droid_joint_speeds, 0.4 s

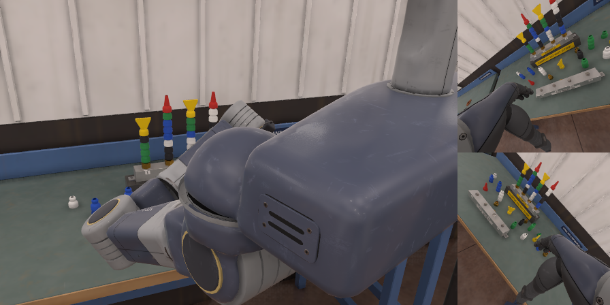R joints 94 60 -64 111 65 -85 2, 408 -417 1107, 0 0 -100, 100 0 0, 96, tips 15 -12 123, 21 106 124, 4 106 125, -13 107 122, -28 104 102. L joints 0 66 -66 91 26 -102 69, 494 -60 1091, 1 0 -100, -100 0 -1, 96, tips 15 12 123, 21 -106 124, 4 -106 125, -13 -107 122, -28 -104 102. Torso joints 685. Base. Camera -175 445 1555, 71 -59 -40, -63 -78 2

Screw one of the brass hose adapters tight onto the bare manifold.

[0.00, 0.00, 0.00, 0.01, 0.00, 0.00, 0.01, 0.00, 0.000, 0.000, 0.000, 0.000, 0.000, 0.000, 0.000, 0.000, 0.000, 0.000, 0.000, 0.000, 0.000, 0.000, 0.000, 0.01, 0.00, 0.00, 0.01, 0.00, 0.00, 0.00, 0.00, 0.000, 0.000, 0.000, 0.000, 0.000, 0.000, 0.000, 0.000, 0.000, 0.000, 0.000, 0.000, 0.000, 0.000, 0.000, 0.000, 0.091, -0.239, 0.093]
